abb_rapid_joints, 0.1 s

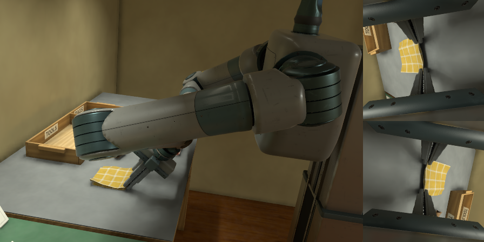R joints 54 45 -96 136 14 -84 4, 493 -158 25, 58 10 -81, 81 0 59, 3. L joints 73 8 -115 121 28 -92 32, 492 -51 23, 58 -9 -81, -81 0 -58, 3. Torso joints 747. Base. Camera 253 895 604, 9 -94 -34, -99 -13 10
T_ROB_R: MoveAbsJ [54.3,45.1,-95.5,136.2,13.8,-84.1,3.8], vmax, fine, tool0;
T_ROB_R: g_MoveTo 3.0;
T_ROB_L: MoveAbsJ [73.2,7.6,-114.7,120.8,27.8,-91.7,32.3], vmax, fine, tool0;
T_ROB_L: g_MoveTo 3.3;
Set_torso [747.3];
Set_base [0.0,0.0,0.0];

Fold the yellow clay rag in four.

T_ROB_R: MoveAbsJ [55.6,45.3,-94.8,136.3,15.6,-84.1,3.3], vmax, fine, tool0;
T_ROB_R: g_MoveTo 0.0;
T_ROB_L: MoveAbsJ [74.2,7.8,-113.8,120.8,29.0,-91.4,31.6], vmax, fine, tool0;
T_ROB_L: g_MoveTo 0.0;
Set_base [0.0,0.1,0.0];
